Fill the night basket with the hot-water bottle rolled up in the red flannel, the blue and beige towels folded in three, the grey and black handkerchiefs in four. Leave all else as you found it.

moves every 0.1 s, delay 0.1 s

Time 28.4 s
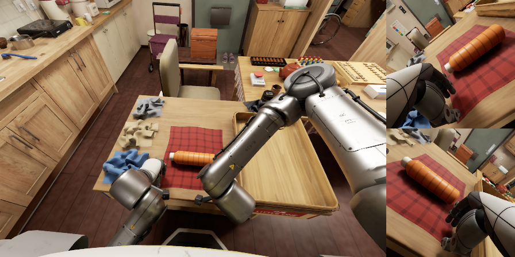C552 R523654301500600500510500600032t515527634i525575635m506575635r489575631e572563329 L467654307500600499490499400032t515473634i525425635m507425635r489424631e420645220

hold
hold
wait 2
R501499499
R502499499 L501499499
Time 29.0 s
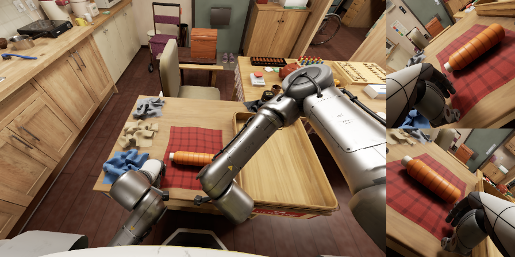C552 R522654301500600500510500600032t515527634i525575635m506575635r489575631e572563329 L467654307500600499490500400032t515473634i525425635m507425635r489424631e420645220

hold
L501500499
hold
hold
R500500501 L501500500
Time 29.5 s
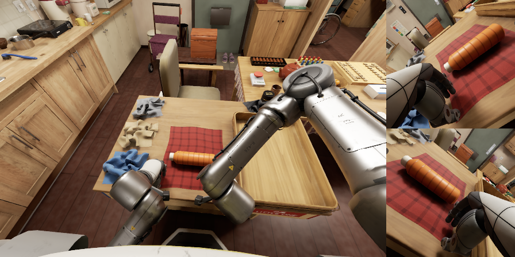C552 R523654301500600500509500600032t515527634i525575635m506575635r489575631e573563329 L467654307500600499490500400032t515473634i525425635m507425635r489424631e420645220

R500501503 L501500501
R501502504 L501501502
R501502505 L501502502
R500504505 L501504502
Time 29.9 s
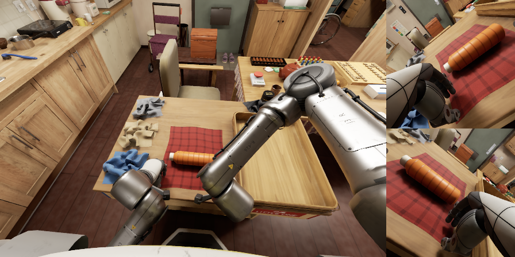C552 R523655303500600500509500600032t515527634i525575635m506575635r489575631e574562329 L467655308500600499490499400032t515473634i525425635m507425635r489424631e421646221

R500505505 L500505502
R500505503 L500506501
R500505502 L500505501
R500504500 L500504500
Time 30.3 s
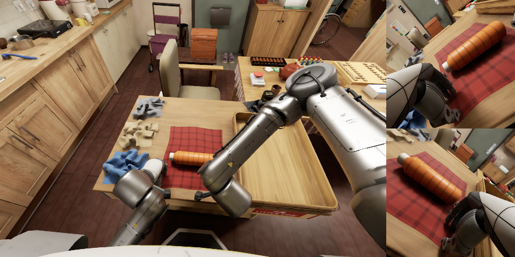C552 R523657305500600500510500600032t515527634i525575635m506575635r489575631e574563329 L467657309500600499490499400032t515473634i525425635m507425635r489424631e420645220

R500503499 L500503499
hold
hold
hold
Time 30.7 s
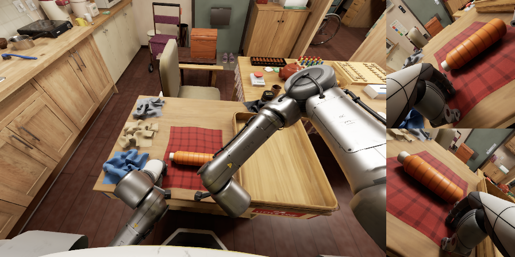C552 R523658306500600500509500600032t515527634i525575635m506575635r489575631e574564329 L467658310500600500490500400032t515474634i525425635m507425635r489424631e420645220

L500501500
R501501499
R500502499 L500502499i501500501m500500501
Rt500500501i500500501
hold
L501502499
R501502499
Ri501501500
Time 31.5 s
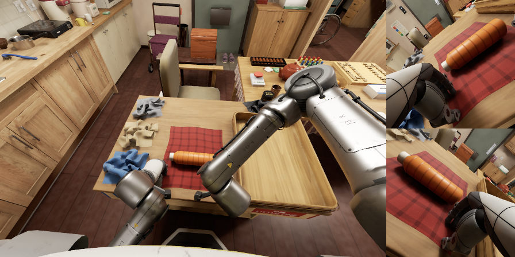C551 R523658306500600500510500600031t515527635i525574636m506575635r489575631e574564329 L467658310500600500490500400031t515474634i525426636m507426635r489424631e420645220

hold
Li500498500m499499500
Rt500499500i500501500
hold
R500501499t501505500i500496500m500496500r500496500 Lt500497500i500504500m500503500r500503500
Rt501506500i500495500m500495500r500495500 Lt501496500m500504500r500505500
Rt501506500i500494500m500495500r500495500 Li500505500m500504500
R501502499t501506500i500494500m500495500r500495500 Lt501496500i500505500m500504500r500505500
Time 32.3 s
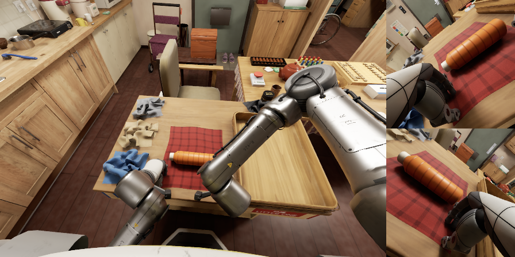C551 R523658306500600500510500600024t515531635i525571636m506571635r489571631e574563329 L467658310500600500490500400026t515471634i525429635m506429635r489428631e420645220

Rt501506500i500494500m500495500r500495500 Lt501496500i500505500m500504500r500505500
Rt501506500i500493500m500495500r500495500 Lt501496500i500505500m500504500r500505500
R500501499t501506500i499493500m500495500r500495500 Lt501496500i500505500m500504500r500505500
Rt501506499i499492499m500495500r500495500 Lt501496500i500505500m500504500r500505500
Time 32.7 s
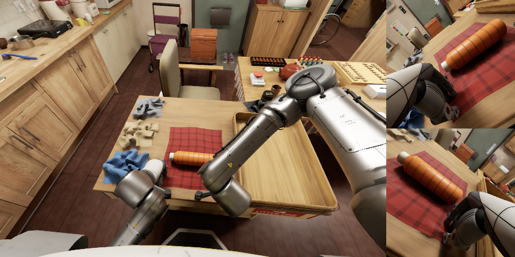C551 R523658306500600500510500600012t516537635i525566636m506565635r489565631e574563329 L467658310500600500490500400017t516467634i525434635m506433635r489434631e420645220

Rt501506500i500491499m500495500r500495500 Lt501496500i500505500m500504500r500505500
Rt501505500i500492499m500495500r500495500 Lt501496500i500506500m500505500r500505500
R501502498t501505500i500492499m500495500r500495500 L500502498t501496500i500506499m500505500r500505500
Rt501506499i499493498m500494499r500494500 Lt501496500i500507499m500505500r500505500
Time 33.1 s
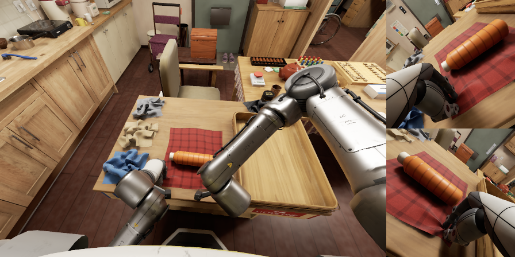C552 R523658306500600500510500600000t517543635i525557636m506559636r489558632e574563329 L467658310501600500490500400007t516462634i525439636m506439635r489441631e420645220

Rt501507499m500494499r500494500 Lt501496500i500506499m500505500r500505500
Rt501504500m500494500 Lt501496500i500503500m500505500r500505500
Rt502515494i498491497m500496498 Lt501495500i499499500m500505500
R500502499t504530486i496484493m499492495 Lt501494500m500505500
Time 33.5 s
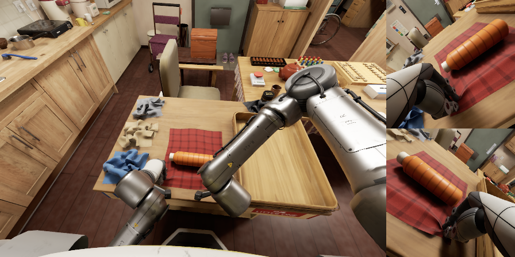C551 R523658306500600500509500600000t517544636i525554635m507554636r489552632e574563329 L467658310500600500490500400000t517459635i526443636m506444636r489447632e420645220

Rt505540478i493478489m499489493 Lt501492497i499506498m500503498
Rt505537480i495475488m499491495 L500502498t503477491i497516495m500507496
Rt505537480 Lt504465483i495522491m499511494
Rt504535481i493475488 L500501499t505461480i495523489m499513493
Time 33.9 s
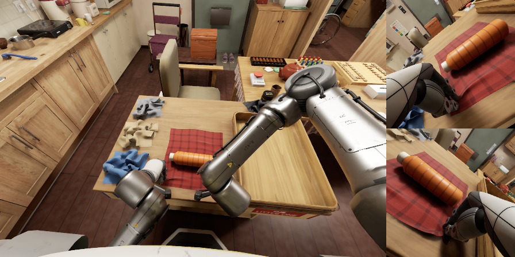C552 R523658306500600500509500600000t519550634i526556636m506550634r489552632e574563329 L467658310500600500490500400000t517457634i525445636m507445636r489448631e420645220

R500502498t504534480 Lt504465481i494522489
Rt504534480 L500502499t503472483m500505497
Rt504534480 Lt503472484m500503499
Rt504534481 L500502499t503472484
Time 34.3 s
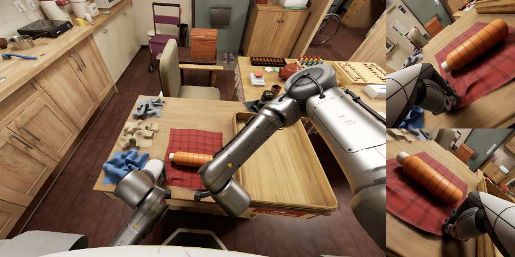C551 R523658306500600500509500600000t519551634i527556636m505550633r489552632e574564329 L467658310500600500490500400000t519448632i527444636m506455631r489448631e420645220

Rt504534481 Lt503472484
Rt504534481 Lt503471484
R501503499t504534481 Lt503471484
Rt504534480 Lt503471484
R501502498t504534480 Lt503471483i492524489
Rt504534480 Lt503471483m499503498
Rt504534481 Lt503471483
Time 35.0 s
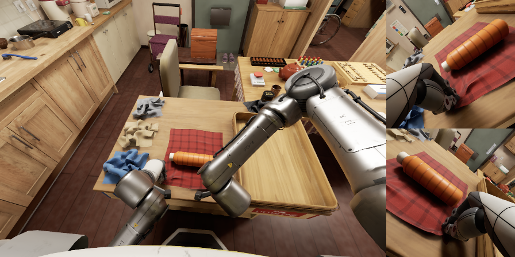C551 R523658306500600500509500600000t519551634i527555636m505550633r489552632e574564329 L467658310501600500490500400000t519448632i527445636m506455631r489448631e420645220

Rt504534481 Lt503470483m500504498
Rt504534481 Lt503471483
Rt504534481 Lt503471483m501502500
Rt504534481 Lt503471483
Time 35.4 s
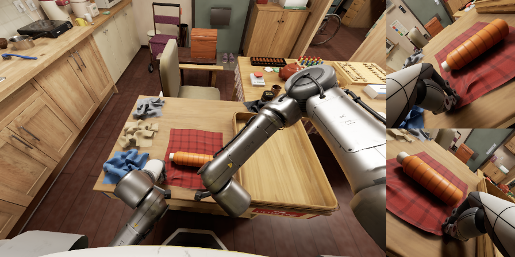C551 R523658306500600500509500600000t519551634i527555636m505550633r489552632e574564329 L467658310500600500490500400000t519448632i527445636m505457630r489449631e420645220

Rt504534480 Lt503470483m500501499
Rt504534480 Lt503470483
Rt504534481 Lt503470483
Rt504534481 Lt503470483
R501501499t504534481 L501500499t503470483
R501499499t504534481 L501497499t503470483
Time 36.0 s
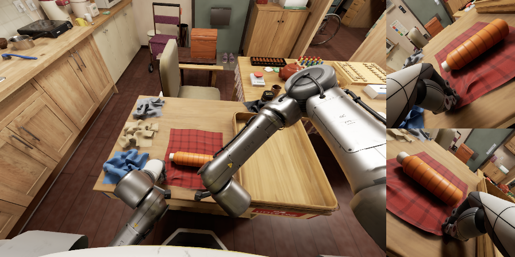C551 R523658306500600500509500600000t519551634i527555636m505550633r489552632e574564329 L467658310500600500490500400000t519448632i527444636m506457630r489448631e420645220

R501495499t504534480 L500494500t503470483i491524488
R500491499t504534480 L500491500t503470483
R500488500t504534481 L501488500t503471483
R500487501t504533481 L501486501t503471483m500502499
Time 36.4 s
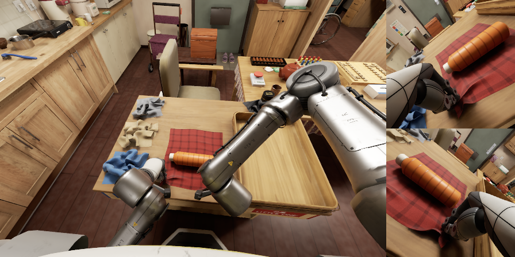C552 R523655306500600500510500600000t519551633i527556636m505545631r489552632e575561329 L467655310500600500490500400000t519446632i528444636m506457630r489448631e421646222

R500486502t504533481 L501485503t503471483
R501486503t504533481 L501486504t503471483
R501488503t499495501i498499499m501509504r500504500 L501488504t498508503i497502499m501488505r500496500
R501490502 L501490503
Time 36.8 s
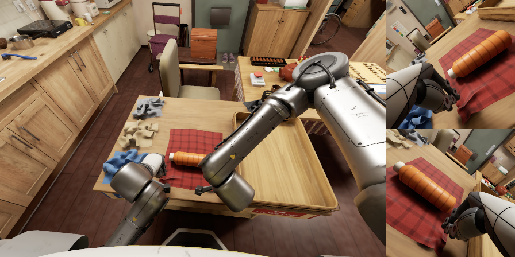C552 R523649307500600500510500600000t519551633i527557637m505547632r489552632e576555330 L467649312500600500490500400000t519447632i528443637m506455631r489447631e423647228

R500492502m501508504 L501492503t499506502
R500494502t501512495i497488495m501502501 L500494502t500495498i497509497m500497502
Rt501512496i497488496 L500496501t500494498
Rt501505498i498492498m500503502 Lt500499499i498507498m500496502
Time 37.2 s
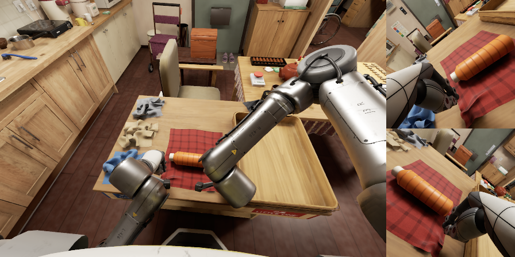C552 R523647308500600500509500600000t519551633i527558636m506549632r489555632e576552330 L468647313500600499490500400000t519448633i527442637m506451633r489444631e425648231

Rt499497501i498496499m500505503 Lt499504500i498504498m500495502
R501499499t499495501i499497499m500505503 Lt499506501i499503499m500494503
Rt499496500 Lt499503500i499504499m500495503
Rt500497500 Lt500501500i499504499
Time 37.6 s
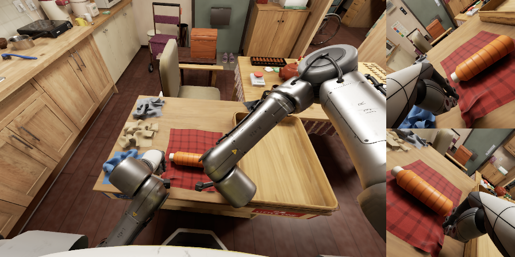C552 R523647308500600500509500600000t518549633i526558637m506550633r489555632e577552330 L468646313500600500490500400000t519450633i527442637m506450633r489444631e425648231

Rt500499500i499496499 Lt500501500m500496502
Rt500500499i499496498m500505502 Lt500501500
Rm499506502 Lt500502500i499503499m500495502
R500500499500499500500t498491501i501506501m500512504r500508501 L501500499500501500500t498510502i501495501m500489503r499492501e504501499
R500500499500497500500t496476502i501517502m500524505r500519501 L501500499500503500500t496525502i502479502m500476504r499484501e510502496
